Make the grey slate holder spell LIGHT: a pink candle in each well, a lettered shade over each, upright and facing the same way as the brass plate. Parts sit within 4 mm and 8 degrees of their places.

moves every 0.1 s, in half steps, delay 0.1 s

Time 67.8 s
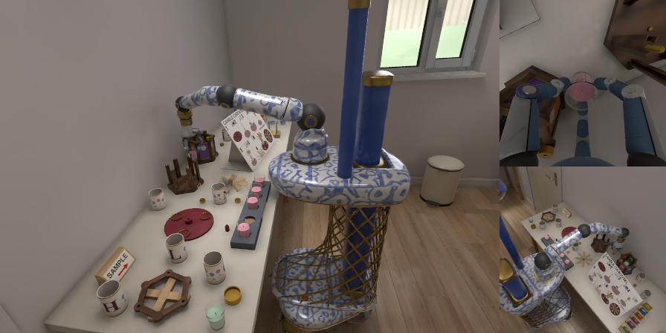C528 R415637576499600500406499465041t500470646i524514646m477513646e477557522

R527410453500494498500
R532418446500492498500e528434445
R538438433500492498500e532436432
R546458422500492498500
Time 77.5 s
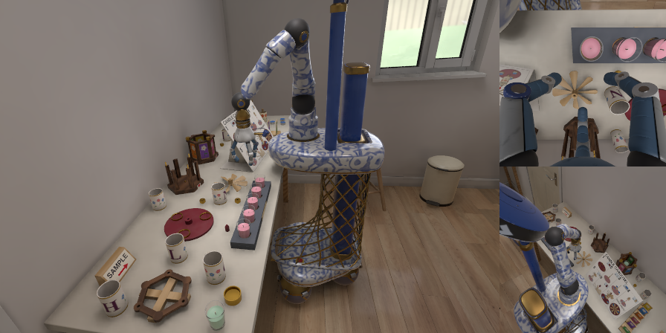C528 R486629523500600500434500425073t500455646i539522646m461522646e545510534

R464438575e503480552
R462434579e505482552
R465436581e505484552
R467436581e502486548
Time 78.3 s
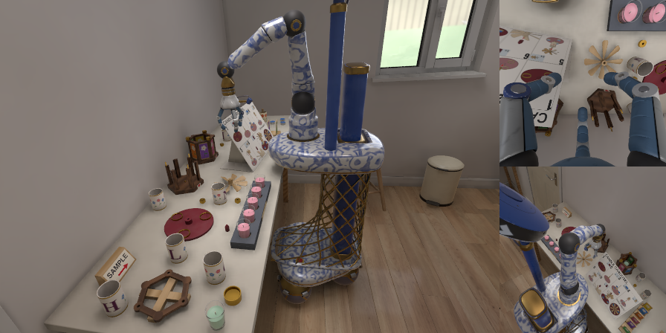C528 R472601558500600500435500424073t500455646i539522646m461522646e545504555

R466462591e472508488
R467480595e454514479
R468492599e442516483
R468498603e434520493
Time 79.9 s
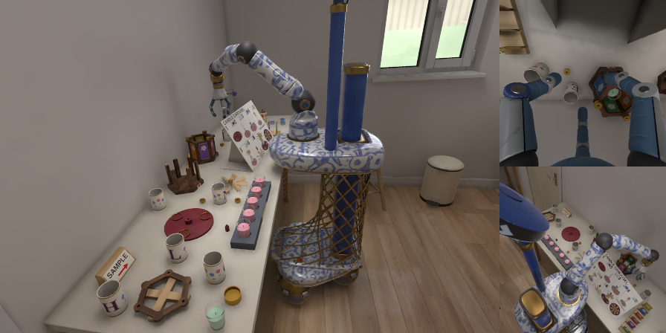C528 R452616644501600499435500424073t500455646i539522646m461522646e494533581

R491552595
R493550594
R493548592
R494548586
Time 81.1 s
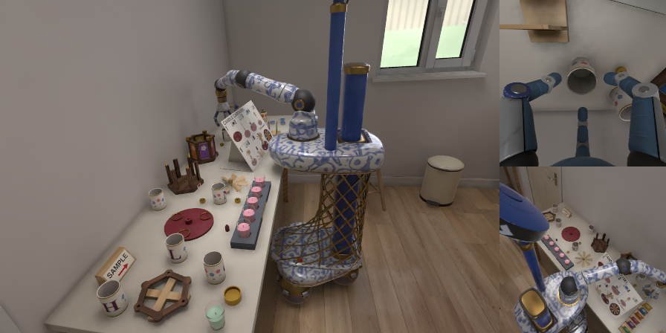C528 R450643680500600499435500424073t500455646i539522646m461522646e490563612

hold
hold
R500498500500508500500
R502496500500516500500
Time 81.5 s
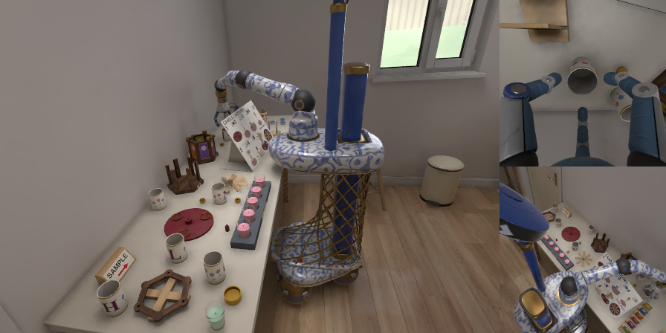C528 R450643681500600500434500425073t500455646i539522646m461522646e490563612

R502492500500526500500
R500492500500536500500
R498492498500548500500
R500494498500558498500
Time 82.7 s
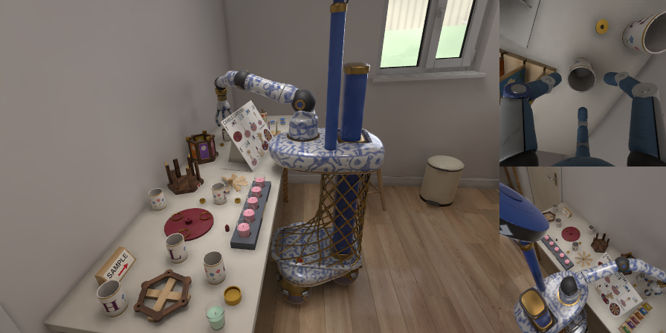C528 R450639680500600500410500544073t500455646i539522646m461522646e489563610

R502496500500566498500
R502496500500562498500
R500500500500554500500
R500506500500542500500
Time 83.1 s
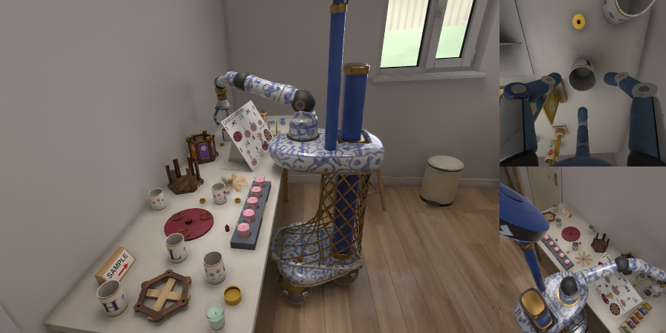C528 R450639680500600500440499580073t500455646i539522646m461522646e488564609

R500514500500530500500
R500518500500520500500
R500516500500512500500
R500512500500508500500
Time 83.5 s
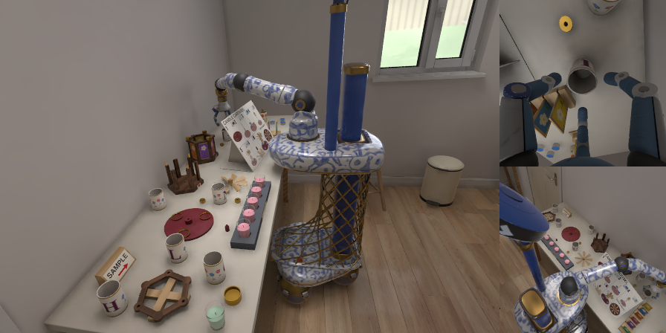C528 R450642680500600501455499589073t500455646i539522646m461522646e487566609

R500508500
hold
hold
hold
R502508500t500501500i498499500m502499500
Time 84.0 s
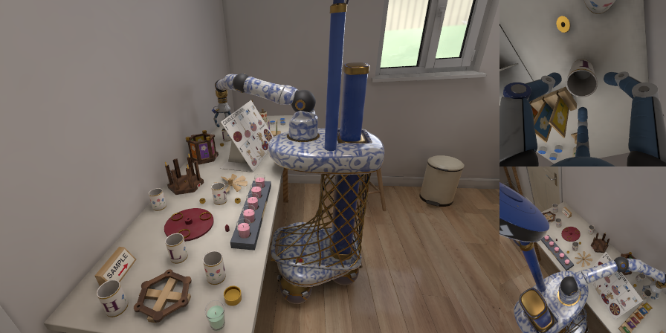C528 R450643680500600501456499590073t500455646i539522646m461522646e487567609

R504520499498498498500t500505499i494497499m506496499
R502532502t500501500i499500500m501499500e498524502
R502538502t500505500i495497500m505497500
R500532500t500499501i501501501m499501501
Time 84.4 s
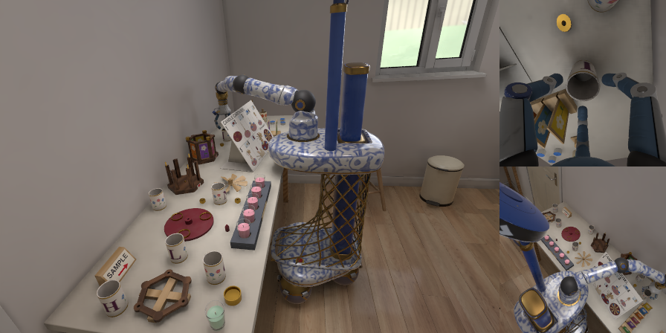C528 R451648681500600500456501590067t500458646i536521646m464520646e486571610

R500522500
R500512500
hold
hold
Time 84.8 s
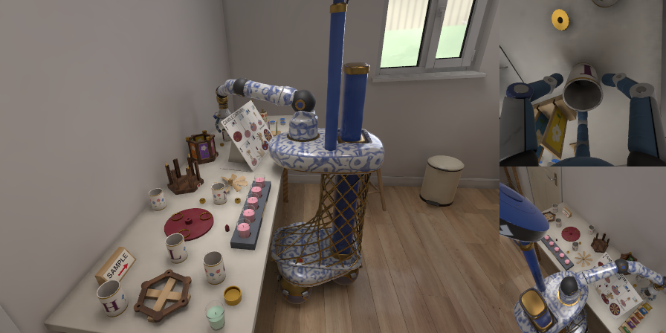C528 R451653680500600500456501590068t500458647i536521647m464521647e486572610

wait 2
Rt500503500i497498500m503498500
Rt500505500i495497500m505497500
Rt500505500
Rt500506500i495497500m505497500
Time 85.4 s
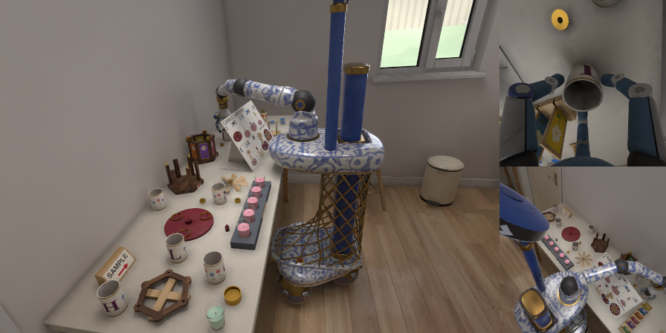C528 R451653680500600500456500590060t500462647i533519647m467519647e486572610

Rt500506500i495497500m505497500
Rt500506500i495497500m505497500
Rt500502499i498498499m502499499
Rt500505498i493496498m506496498
Rt500507497i490494496m509494496
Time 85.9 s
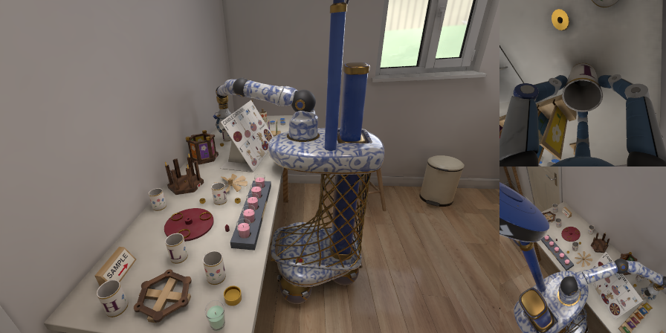C528 R451653680500600500456500590054t500465647i530518647m470517647e486572610

R502490500m509495497
R502476498
R501460496i492495498
R501444492500498500500
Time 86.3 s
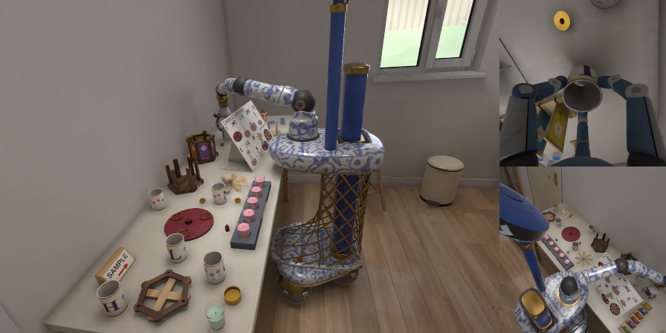C528 R451648680500600500456500590052t500465646i529517646m470517646e486569609

R502432477500492500500
R505422459500488500500e493440446
R510422440500484500500e491434431
R511426429500480500500
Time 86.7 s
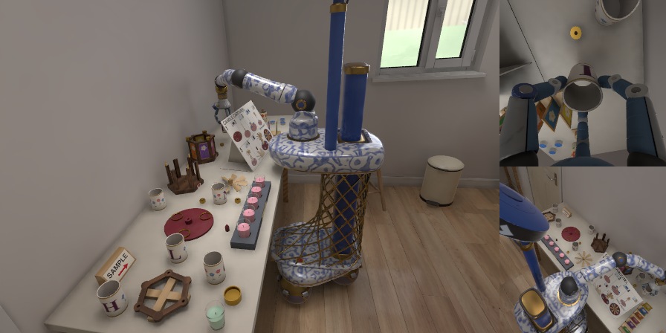C528 R452632672500600500448500586053t500465646i530517647m471517646e485556598

R512430423500478498500
R515432418500476498500
R515432418500476498500
R513432419500476498500e524442427
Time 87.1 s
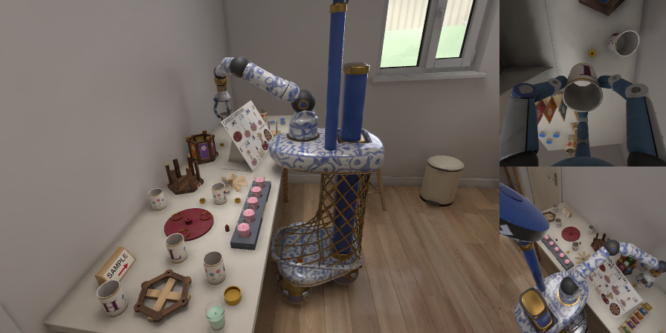C528 R455617654499600501434499575053t500465646i530517647m471517646e488540581

R513432419500478498500e529448428
R515432416500478498500
R515432418500476498500
R513432419498476498500
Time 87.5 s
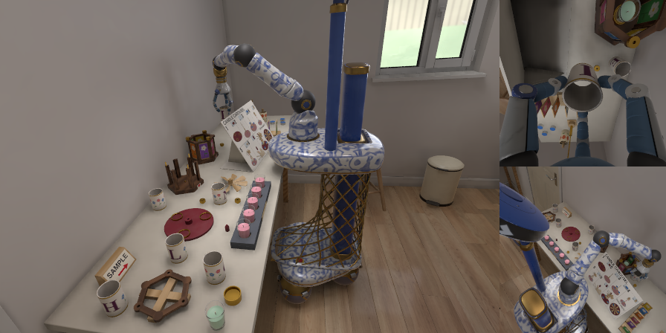C528 R458602637499600501422499563053t500465646i530517647m471517646e497527566

R513434419498478498500e550456445
R515432418500476498500
R515434416500476498500
R514438415500476498500
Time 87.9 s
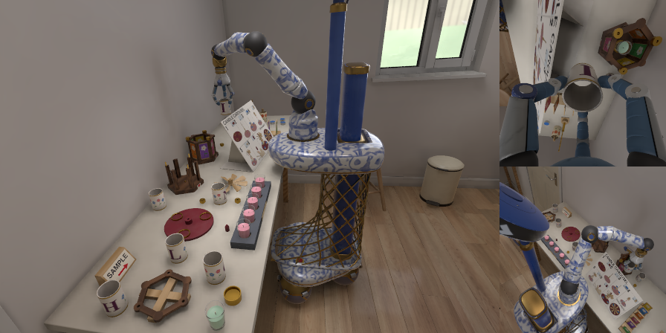C528 R461587618499600500412499548053t500465646i530517647m471517646e511517554

R516452410500474498500e566470459
R516466402500472498500e568474458
R518480398500472498500e571478462
R519492397500472498500e567482467
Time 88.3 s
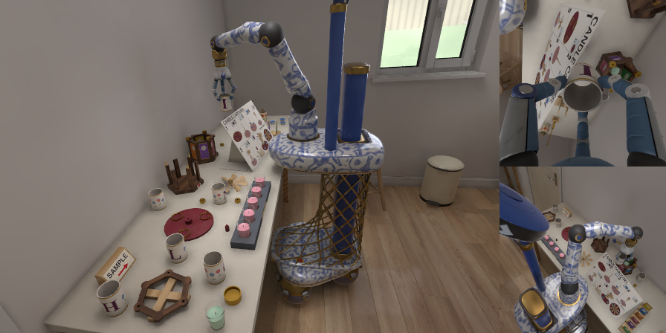C528 R464580598499600501404499529053t500465646i530517647m471517646e526511545

R519498393500470498500e566486469
R517500396500470498500e560490472
R517504396500470498500e554496471
R517508396498470498500e548500470
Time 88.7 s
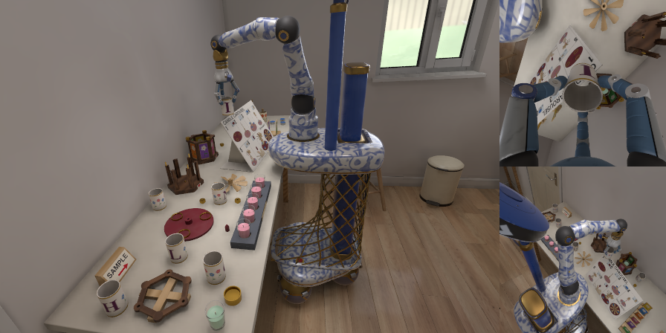C528 R468580575500600501400500507053t500465646i530517647m471517646e540509538

R519516395498472498500e543504468
R518524402500472498500e538506471
R516530402500472500500e534508472
R516532402498472500500e530508475
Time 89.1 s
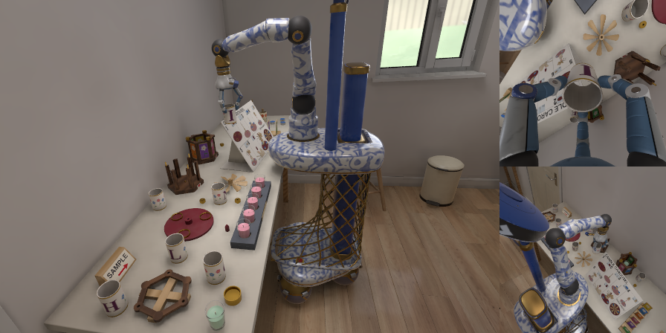C528 R471585552500600501401500485053t500465646i530517647m471517646e549510531

R518532404498472498500i491495497m508495498
R518534402498472498500
R516536402498472500500
R517534404498472500500
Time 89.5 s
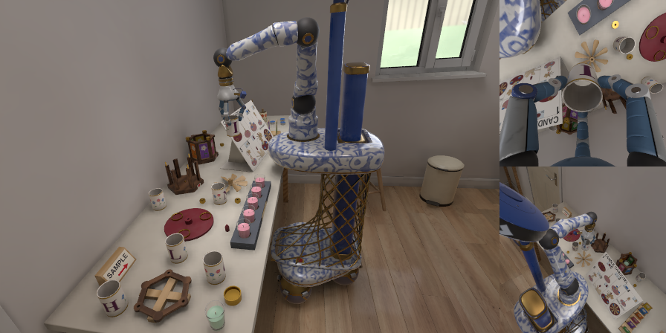C528 R475593530500600501407501464052t500465646i529517646m470517646e554512526

R517534404498474500500e512516472
R517534404498474500500e509520468
R516534402498472500500e505520469
R517534404498472500500e503522469
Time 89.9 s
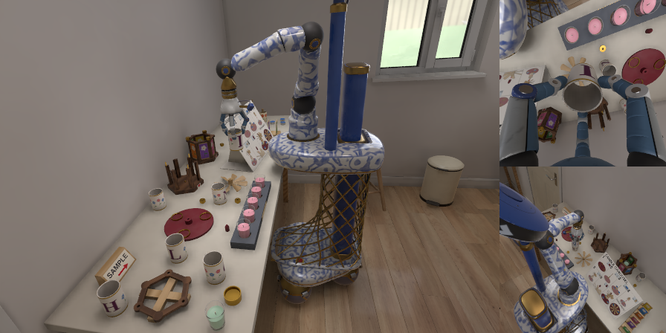C528 R478600509500600501416501446052t500465646i529517646m470517646e556517519

R517532404498472500500e501524467
R517532404498472500500e498526466
R517534404498472498500e496530462
R515534404498472498500
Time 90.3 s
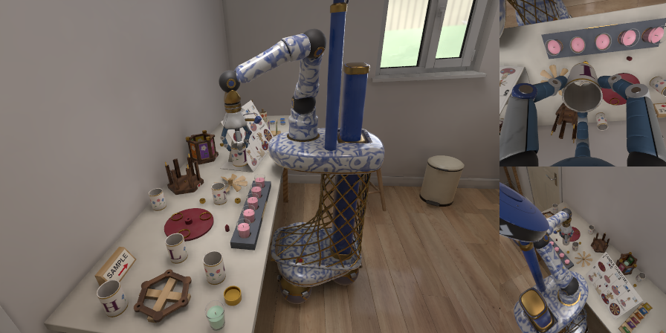C528 R482608487500600502430501429052t500465646i529517646m470517646e556523511

R515534404498472500500
R515534404498474500500
R515534406498474500500e492542463
R510534415496476501500e490544465
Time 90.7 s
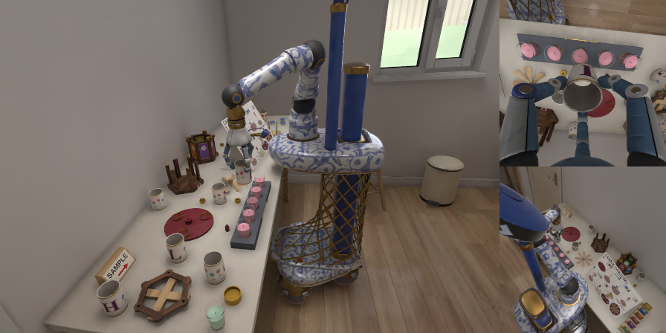C528 R485616466500600502446502416052t500465646i529517646m470517646e554532502

R509538434496480501500
R506540452498486500500
R502538473498492500500
R500534488
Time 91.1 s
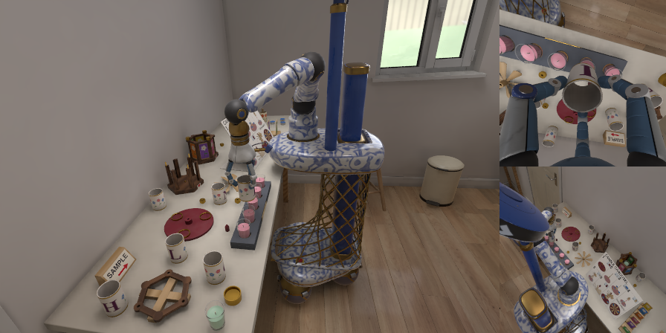C528 R487625454500600501456501410052t500465646i529517646m470517646e552539497

R499524496
R500516498
R500508500
hold
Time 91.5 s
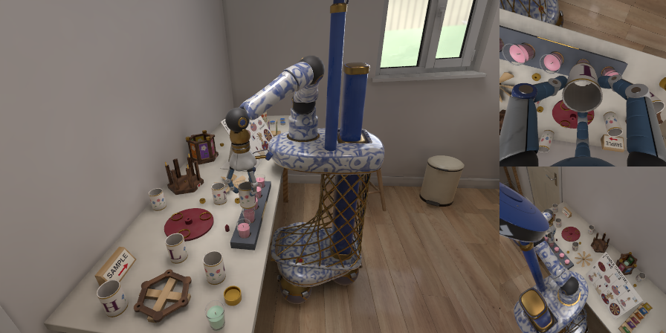C528 R487629453500600501456501410052t500465646i529517646m470517646e551541496

hold
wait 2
R500502500500498500500
R498506498
R498512498502500500500
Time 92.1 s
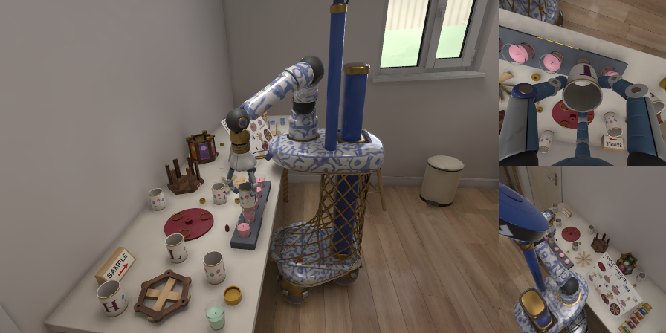C528 R487629453500600501457500410052t500465646i529517646m470517646e551541496

R500516498
R502524500
R500532500
R500538500e502520488
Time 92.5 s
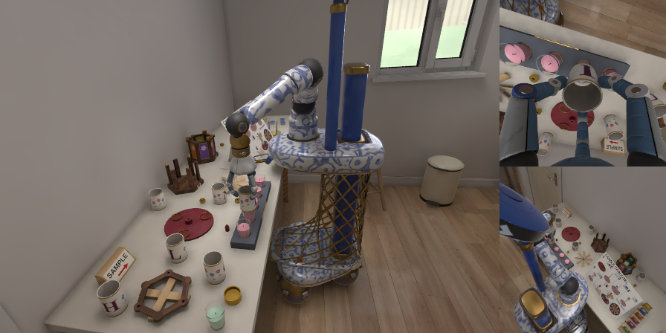C528 R487634453500600502457501410052t500465646i529517646m470517646e550544494

R500540500
R500538502
R500532502
R500524500
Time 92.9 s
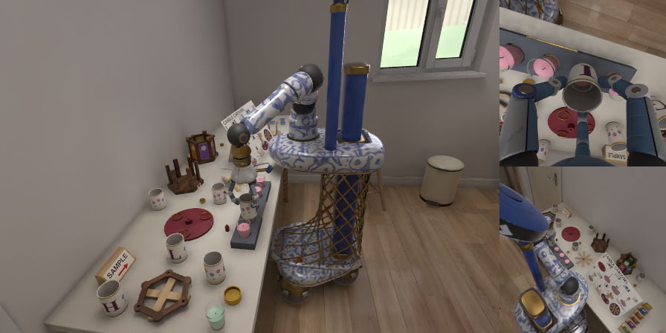C528 R487642453500600502457502410052t500465646i529517646m470517646e550548492

R500516500
R500508500
R500504500
hold
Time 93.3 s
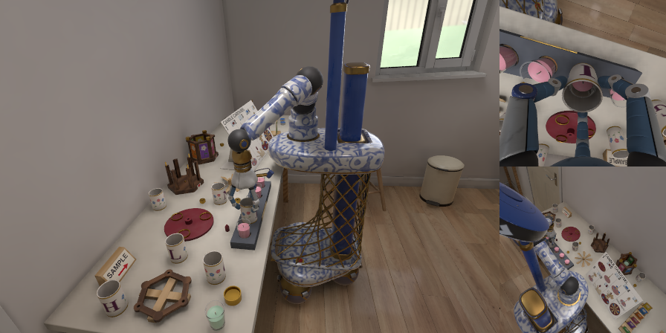C528 R487646453500600502457501410052t500465646i529517646m470517646e549549492

hold
hold
Rt500503500i496497499m505498499
Rt500499500i499500500m501500500
Ri501500500m499500500
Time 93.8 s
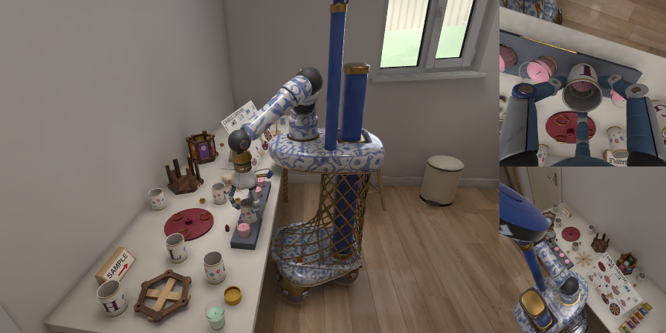C528 R487646453500600502457501410054t500464647i530518647m470517647e549549492

Rt500499500i501501500m498501500
Rt500498500i502501500m498501500
Rt500497500i502502500m498502500
Rt500494500i506503500m495503500
Rm495503500
hold
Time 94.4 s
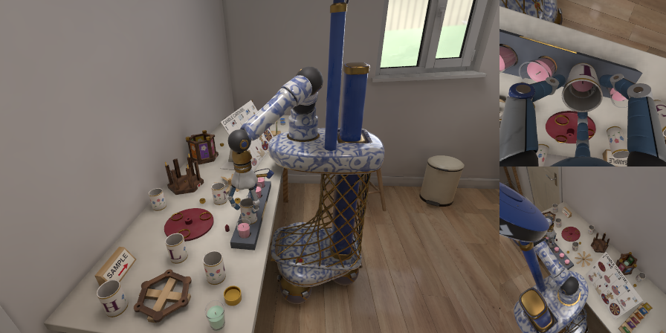C528 R487646453500600502457501410064t500459647i534520647m466520647e549549492

hold
hold
hold
R500490502t500498500i502501500m498501500
R498478502
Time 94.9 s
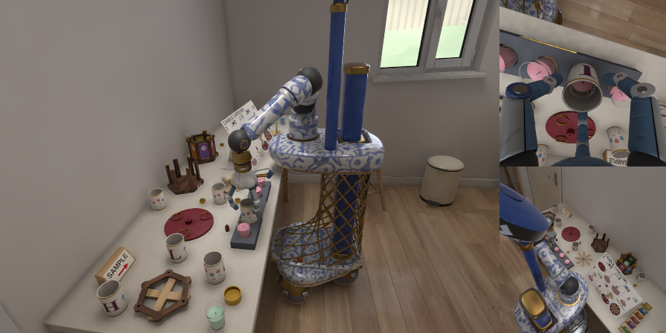C528 R487646453500600502457501410069t500457647i537521647m463521647e550548492

R497462505t500498500m498501500
R493452509e506480511
R483456519500498500500
R473466533
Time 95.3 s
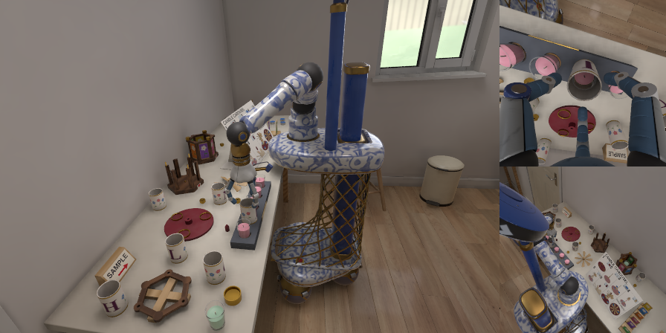C528 R486637455500600501457501410073t500455646i538522647m461522647e550544494

R458480550
R446494564500500500500
R439500571498500500500
R437502575e460492513
